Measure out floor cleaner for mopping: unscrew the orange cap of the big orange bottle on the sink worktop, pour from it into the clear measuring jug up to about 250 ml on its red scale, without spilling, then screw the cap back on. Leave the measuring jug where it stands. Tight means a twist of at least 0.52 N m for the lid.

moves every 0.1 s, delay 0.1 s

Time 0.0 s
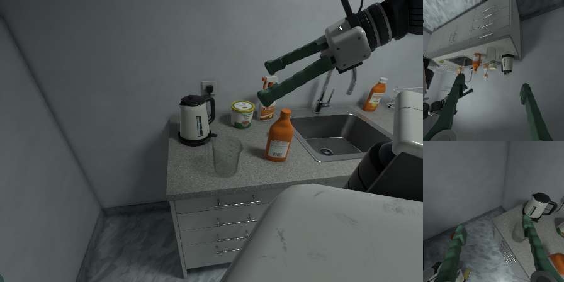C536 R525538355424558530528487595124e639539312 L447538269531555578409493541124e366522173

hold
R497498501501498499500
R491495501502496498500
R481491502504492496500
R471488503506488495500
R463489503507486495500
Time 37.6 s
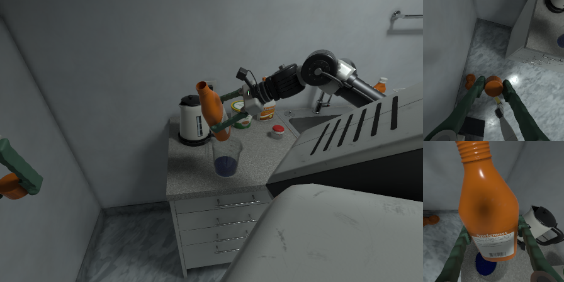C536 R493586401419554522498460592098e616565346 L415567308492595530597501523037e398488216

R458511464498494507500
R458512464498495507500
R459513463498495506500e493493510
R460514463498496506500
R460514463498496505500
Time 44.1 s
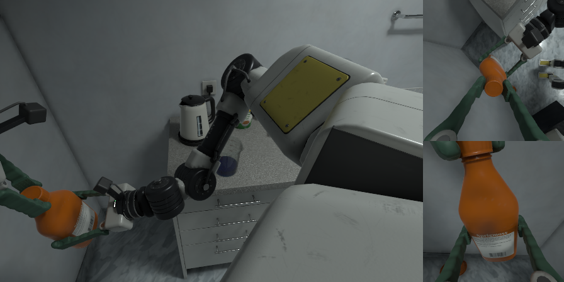C536 R408611321404527496487469594098e519544375 L414579312492595530551530419037e402486219

L501501500496548515500
L501502500496549515500e511488498
L501502500496550515500
L502501500497548514500
L502502500497544513500e511490498
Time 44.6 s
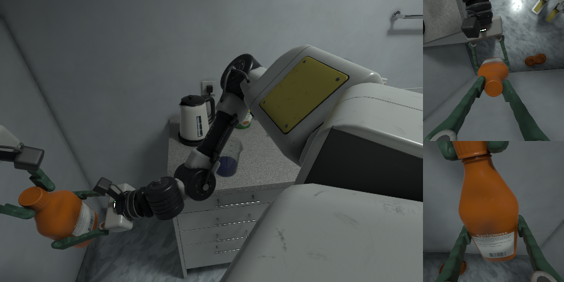C536 R408611322404527496487468594098e519544375 L414579312491595529459523412037e409480218

L502501500497541512500e506494498
L502501500498541512500e499499498
L501502500498541512500e494503498
L501502500497541511500
L501502500497540511500e495503499
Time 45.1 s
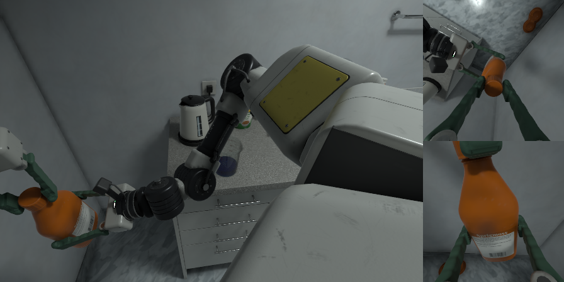C536 R408611321404528496487468594098e519544375 L414580312491595529406501466037e412478218

L502501500497540511500e494503498
L502502500497541511500e492504498
L501502500497541511500
L501501500497541510500e495502498
L502502499496541510500
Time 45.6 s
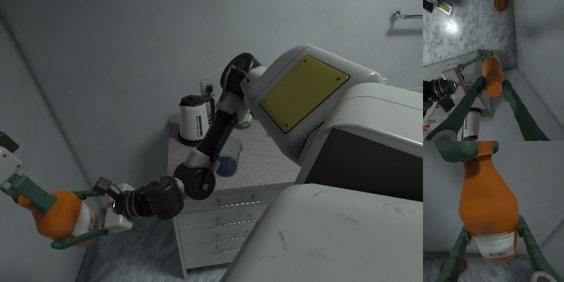C536 R408611321404528496487469594098e519544375 L414580312491595530411478540037e411478218

L501502499496540511500e498502500
L502502499496536510500e491508501
L501503499497531508500
L500502499497527507500e495505501
R500498499500499501500 L500502498497524507500e494506502
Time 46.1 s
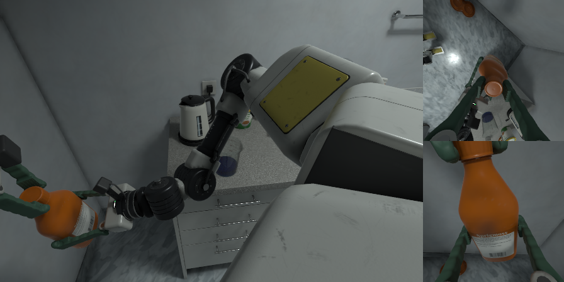C536 R408610322404527497488469594098e519544375 L414579312491595531457468585037e409479217

L501503498497521506500
R501498499 L501502499497519505500
L501502499497515504500
L501502499498511503500
L501502499498509502500
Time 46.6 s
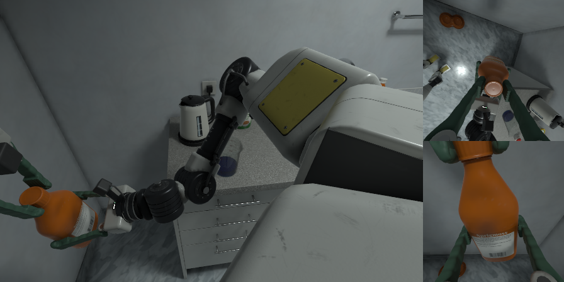C536 R408611322403526498490469595098e519546374 L414580312491595531484468593037e409479218

L500502499498508502500
L500502498498509502500e498503501
L500502498498510503500
R500498500500500500500 L500500500500500500500
hold
